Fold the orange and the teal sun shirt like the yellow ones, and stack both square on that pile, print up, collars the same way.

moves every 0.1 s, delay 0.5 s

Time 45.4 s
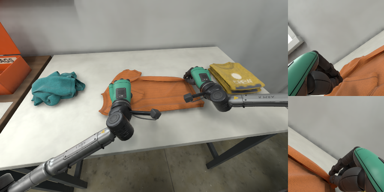C548 R554595366492574567490433573000t515543625i522553626m502548625r487547622l472549610e612525271 L481593341492574567509567427000t512450622i520451625m503449625r488449622l473447610e413591250 E496536

Lt506484492
Lt506481490i500513494m501509496
Lt506479489
hold
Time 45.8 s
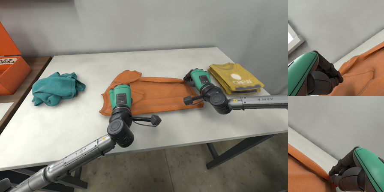C548 R554595365491573568490432573000t515543625i522553626m502548625r487547622l472549610e611525272 L481595339492573567510568427000t512449622i520452625m503449625r488449622l473447610e413592249 E496536

Lt507482491i501512495m502509496
Lt507484492i501510495m502508496
Lt507485493
Lt506485493
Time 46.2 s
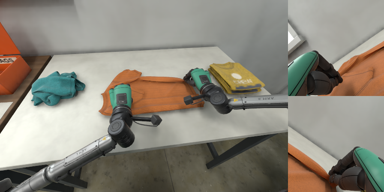C548 R554595365491573567490432573000t516543625i523554627m504550627r487547622l472549610e611525272 L481594339491573567510568427000t511449621i519452625m503448626r488449622l473447610e413592249 E496536

Lt507479489i500513494m502510496
Lt507477487i500514493m502510495
Lt507479489i499513494
Lt504485493i497508496m502507496
Lt504484492i497509496m502508496
